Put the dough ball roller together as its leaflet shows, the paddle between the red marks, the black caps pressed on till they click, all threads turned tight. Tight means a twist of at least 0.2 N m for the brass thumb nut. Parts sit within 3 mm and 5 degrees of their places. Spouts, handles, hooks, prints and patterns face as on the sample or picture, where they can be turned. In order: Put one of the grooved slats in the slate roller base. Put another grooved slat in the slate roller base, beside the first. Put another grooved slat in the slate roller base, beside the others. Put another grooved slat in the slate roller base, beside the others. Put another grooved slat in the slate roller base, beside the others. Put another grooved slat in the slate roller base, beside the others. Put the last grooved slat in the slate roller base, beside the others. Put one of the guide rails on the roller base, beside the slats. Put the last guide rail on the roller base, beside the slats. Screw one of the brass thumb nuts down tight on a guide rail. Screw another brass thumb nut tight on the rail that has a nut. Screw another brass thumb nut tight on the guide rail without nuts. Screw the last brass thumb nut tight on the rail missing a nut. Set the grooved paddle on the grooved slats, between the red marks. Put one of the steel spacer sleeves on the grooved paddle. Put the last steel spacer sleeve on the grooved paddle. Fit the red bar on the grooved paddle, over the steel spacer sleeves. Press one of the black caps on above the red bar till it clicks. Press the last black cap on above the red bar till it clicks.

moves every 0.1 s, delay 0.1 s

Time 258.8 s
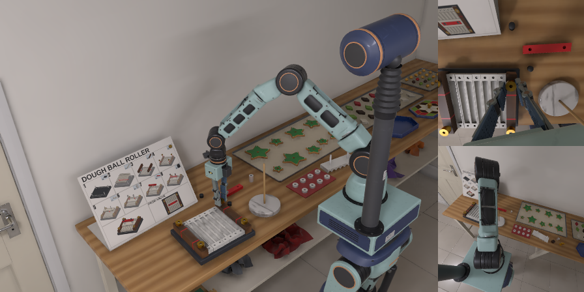C531 R485783609500600500570500572025e550654598

R500501500499555500500
R500501500499556500500e492499480
R500501500500555500500
R500501500500555500500
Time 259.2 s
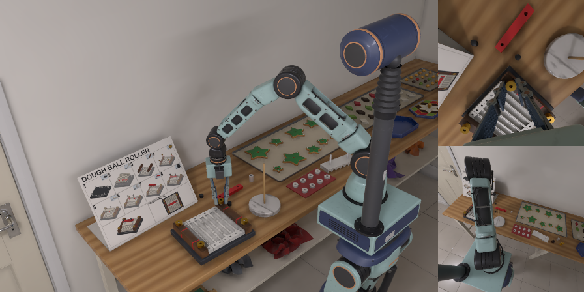C531 R485783609500600499600500498025e547653591

R500501500500555500500
R500501500500556500500
R500501500500555500500
R500501500499555500500e492503480
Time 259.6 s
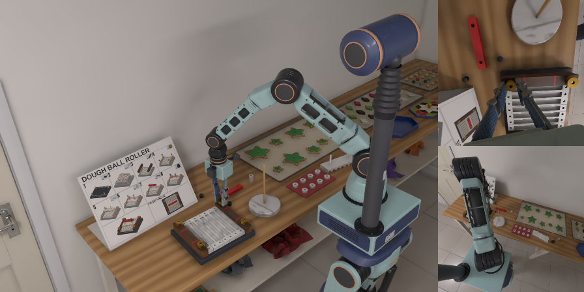C531 R485783609500600500566500425025e544653583

R500501500499555500500
R500501500500556500500
R499501500500556500500
R499501500499555500500
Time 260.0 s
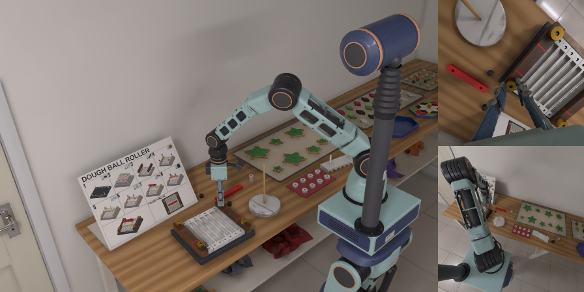C531 R485783609499600500489500401025e541654575

R499501500499555500500
R499501499499555500500
R499501499499555500500e492509480
R499501499499554500500
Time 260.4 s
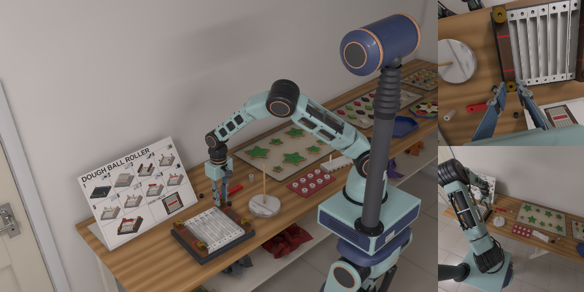C531 R485783609500600500419500441025e539657568

R499501499500555500500
R499501499500556500500
R499501499499555500500
R499501499499555500500e493512483
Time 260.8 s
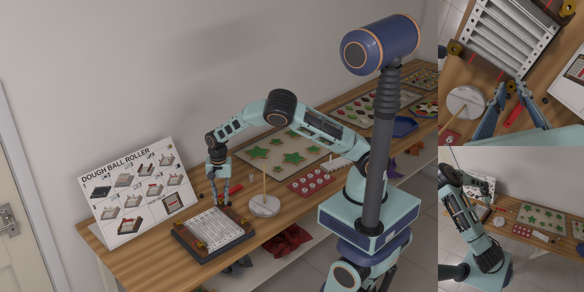C531 R485783609500600500402500519025e536661560

R499501500500555500500
R500501500500555500500
R500501500500555500500
R500501500500555500500e494515484
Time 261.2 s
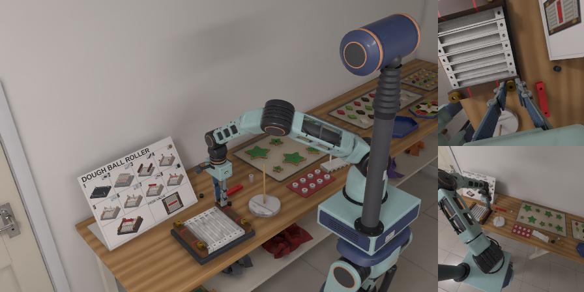C531 R485783609500600500448500585024e533665553

R500501500499556500500
R500501499499556500500
R500501499499553500500
R500501499499546500500e495513491
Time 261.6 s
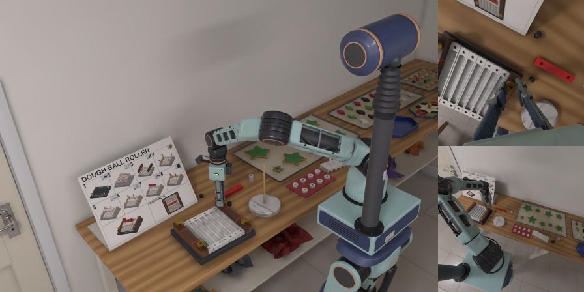C531 R485783610500600500527500596024e531671547

R500501499499536500500
R500501499499520500500
R500501499499507500500
hold
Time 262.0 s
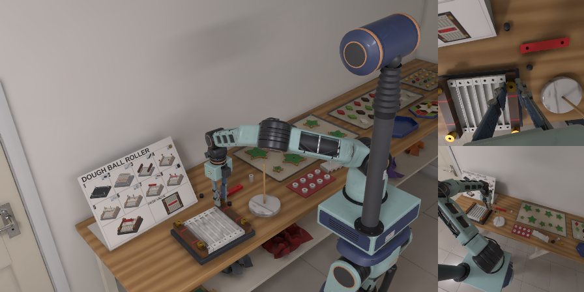C531 R485783610500600501572499569024e530675544

hold
R500501499499499500513
hold
hold
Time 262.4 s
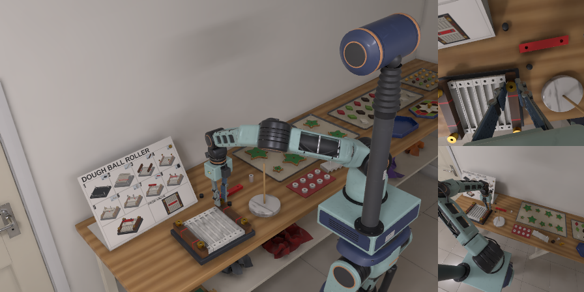C531 R485783609500600500573500569027e530675544

hold
R500500500500498500500
R500500500500486500500
R500500500500472500500
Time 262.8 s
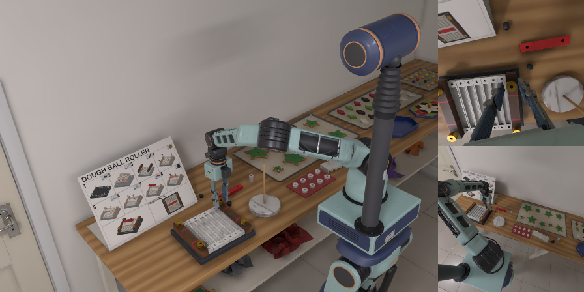C531 R485783609500600500572500570037e530675545

R500500501500459500500e503491507
R501500500501448500500
R500499500501445500500
R500499500500445500500
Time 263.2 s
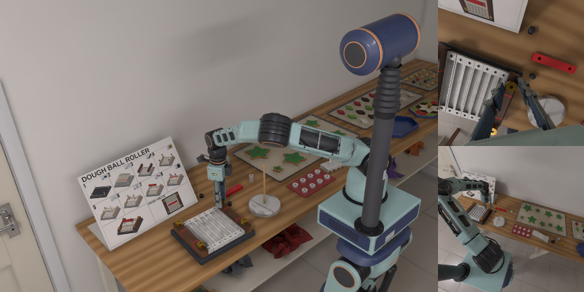C531 R485783609500600500522500598037e531671548

R500500500500444500500e505488513
R500500500501443500500
R500500500501444500500
R500499501500443500500
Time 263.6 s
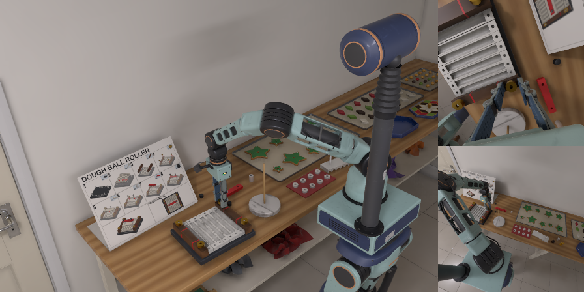C531 R485783609500600501443500582037e533665553

R500499501500444500500e506489516
R500499500500444500500
R500500499500444500500
R500500500501443500500
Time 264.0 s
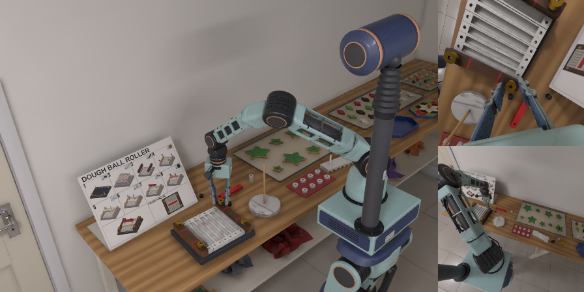C531 R485783609500600500401500512037e536660561

R500500500501444500500e506492515
R500500500500445500500
R500499500500444500500
R500499501500444500500
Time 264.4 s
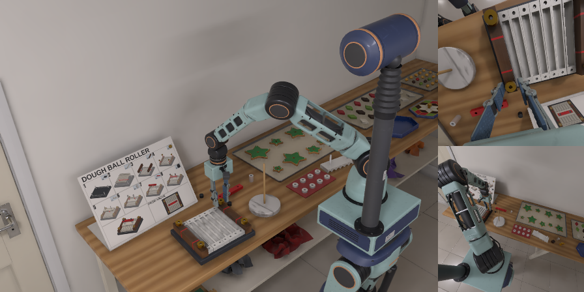C531 R485783609500600500425500434037e538657568

R500499500500444500500
R500500500501444500500e506496516
R500500500501445500500
R500500499500444500500
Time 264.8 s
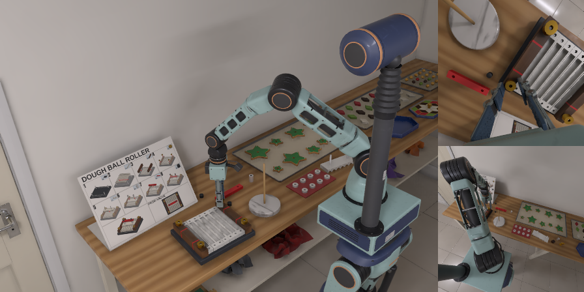C531 R485783609500600500499500400037e542654576

R500500501500444500500
R501500501501444500500e506499516
R500500500501444500500
R500500499500444500500
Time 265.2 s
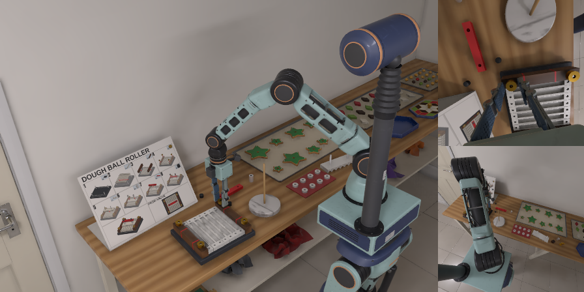C531 R485783609500600500574500433037e544653584

R500500500500444500500
R501500501501444500500
R501500500501444500500e505501515
R500500500500445499500
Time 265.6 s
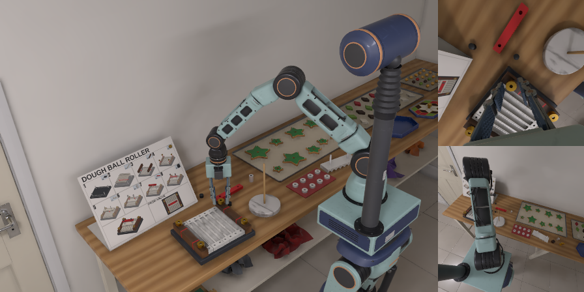C531 R485783609500600500599500511037e547653592

R500500500500444499500
R500500500500446500500
R500500500500453500500
R500500500500464500500e506504517
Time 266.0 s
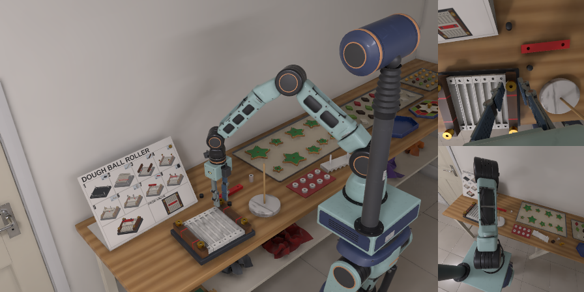C531 R484783609501600500559500580037e550654599

R500500500500480500500
R501500500500494500500
hold
R500500500
